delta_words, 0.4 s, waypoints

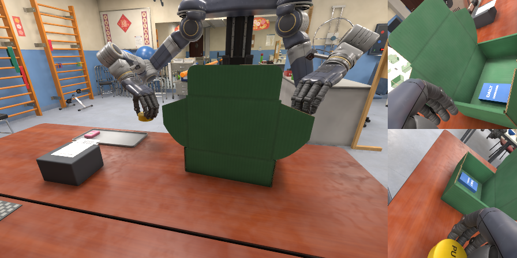R -184 209 675, 0 100 1, 92 1 -38, 52, tips 16 12 124, 21 79 125, 4 79 126, -13 73 122, -27 75 109. L 312 160 513, -16 98 -8, 88 18 44, 42, tips 15 -18 125, 21 -75 125, 3 -75 125, -13 -76 122, -28 -78 110. Base. Camera 1052, -1 38 93, 100 2 0

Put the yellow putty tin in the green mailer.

R right 152 down 3 near 63 ccw 2 close 14t499512499i500497500m501490498r500500500l500500500 L right 0 open 1t500500499i500500500m500500500r500500500l500500500 B500500500
